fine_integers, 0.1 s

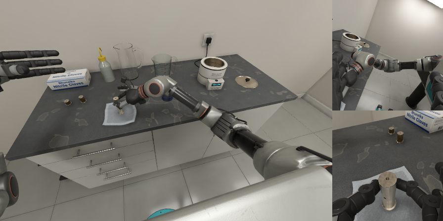R 620 98 989, 34 82 -47, 93 -37 3, 17, tips 0 -18 144, 23 78 145, 0 17 146, -23 78 145. L 476 199 1264, 3 -100 -7, -94 -5 35, 126, tips 0 76 145, 23 -74 147, 0 -74 147, -23 -74 147. Camera 127 -19 1415, 65 -17 -74, -25 -97 0
62019,9753,98902,-18914,-13055,-11674,1735,0,-1797,14435,2303,7756,14501,0,1708,14640,-2303,7774,14486,47626,19898,126364,14319,-9665,9372,12610,0,7575,14485,2303,-7410,14652,0,-7410,14652,-2303,-7410,14652

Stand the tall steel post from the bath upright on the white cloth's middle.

61994,9649,98302,-18913,-13076,-11673,286,0,917,13067,2303,7825,14512,0,-2199,12251,-2303,7739,14501,47572,19871,126401,14316,-9669,9370,12610,0,7575,14485,2303,-7410,14652,0,-7410,14652,-2303,-7410,14652
